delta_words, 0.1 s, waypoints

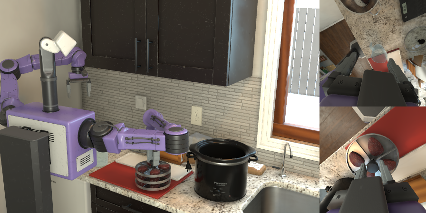R -26 741 1672, 0 100 0, -53 0 85, 41. L -426 504 1996, 0 100 0, 92 0 39, 94. Base. Camera 1780, 0 27 96, 100 -1 0

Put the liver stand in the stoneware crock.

R right 1 ccw 38 L right 0
